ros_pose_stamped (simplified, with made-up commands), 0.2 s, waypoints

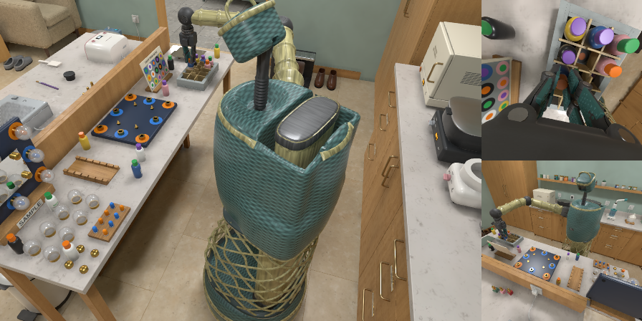R 816 -419 113, 0 0 -100, -93 -37 0, 17. Base. Camera -458 755 1015, 43 -57 -70, -78 -63 2
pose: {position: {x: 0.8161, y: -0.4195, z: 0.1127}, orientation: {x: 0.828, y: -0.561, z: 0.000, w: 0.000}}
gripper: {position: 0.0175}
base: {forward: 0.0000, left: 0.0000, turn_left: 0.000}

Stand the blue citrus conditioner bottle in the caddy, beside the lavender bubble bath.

pose: {position: {x: 0.8164, y: -0.4192, z: 0.1000}, orientation: {x: 0.828, y: -0.560, z: 0.001, w: 0.000}}
gripper: {position: 0.0117}
